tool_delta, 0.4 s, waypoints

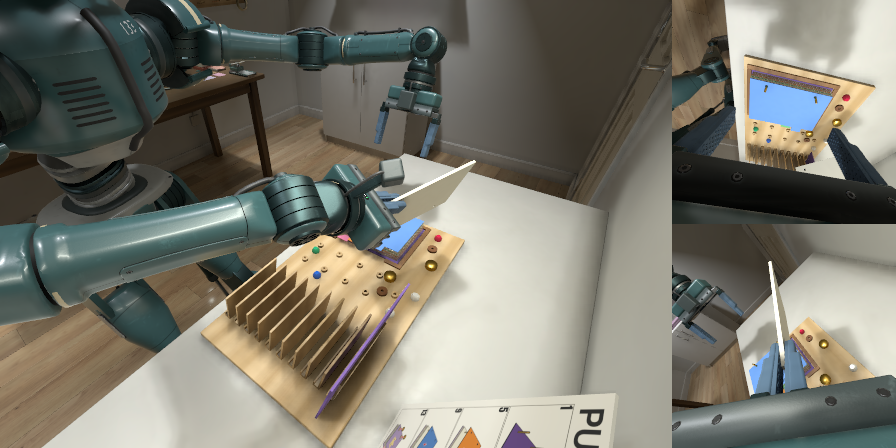R 84 290 403, 64 43 63, 50 40 -77, 4. L 144 330 692, -24 92 -30, 79 1 -61, 110. Base. Camera 522, -2 63 77, 100 2 0

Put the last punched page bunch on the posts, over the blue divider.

R465442527479529539496 L500500500 B500500500
